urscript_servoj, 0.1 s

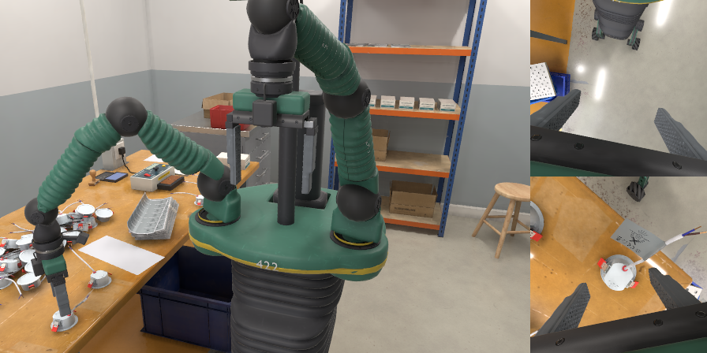R joints 36 40 -15 103 16 39 -23, 356 -525 73, -1 1 -100, 60 80 0, 88. L joints -15 19 4 48 -1 114 18, 445 73 522, 0 0 -100, 0 100 0, 110. Torso joints 593. Base. Camera 1041 251 762, -89 -28 -35, -30 95 1
servoj([0.6263, 0.7052, -0.2686, 1.8001, 0.2749, 0.6806, -0.4064]) # right
rq_move(51) # right
servoj([-0.2678, 0.3230, 0.0650, 0.8296, -0.0215, 1.9888, 0.3210]) # left
rq_move(0) # left
set_torso([0.593])
set_base([0.000, 0.000, 0.0000])

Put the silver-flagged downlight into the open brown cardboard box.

servoj([0.6286, 0.7120, -0.2631, 1.8047, 0.2794, 0.6643, -0.4100]) # right
set_base([0.000, 0.000, 0.0001])
